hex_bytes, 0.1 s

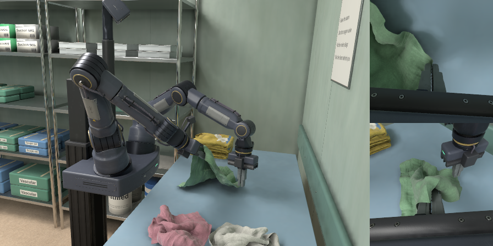R 82 410 1140, 64 59 49, 64 -6 -77, 2. L 245 525 1148, 0 100 -6, 81 -4 -58, 2. Base. Camera 1409, 1 24 97, 100 -3 0

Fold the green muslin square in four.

7E27F676B81D7857B7FFA8517C47677CF7DA7CFF7D800800800
